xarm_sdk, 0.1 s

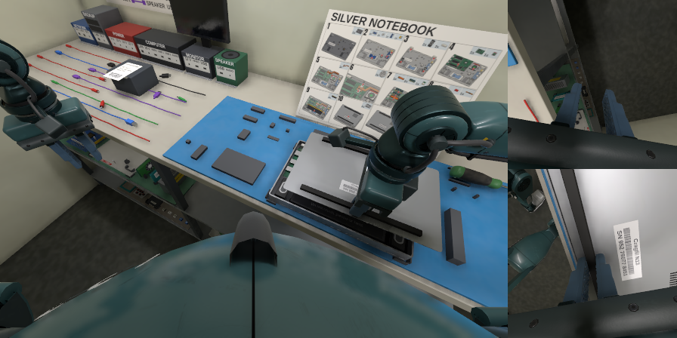R 298 -204 77, 0 -1 -100, 88 -47 1, 11. L 405 367 100, -1 -1 -100, -57 82 0, 30. Base. Head 0 52. Camera 105 0 437, 62 0 -78, 0 -100 0
right.set_servo_cartesian([298.2, -203.8, 76.7, 179.7, 0.7, 62.2])
right.set_gripper_position(88)
left.set_servo_cartesian([404.5, 366.5, 100.0, -179.9, -0.5, -145.5])
left.set_gripper_position(231)
base.move(0.0, 0.0, 0.0)
head.move(-0.1, 51.5)

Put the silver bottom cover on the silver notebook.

right.set_servo_cartesian([299.2, -176.9, 76.7, 179.5, 0.3, 62.2])
right.set_gripper_position(0)
left.set_servo_cartesian([404.5, 366.4, 100.4, -179.8, -0.5, -145.5])
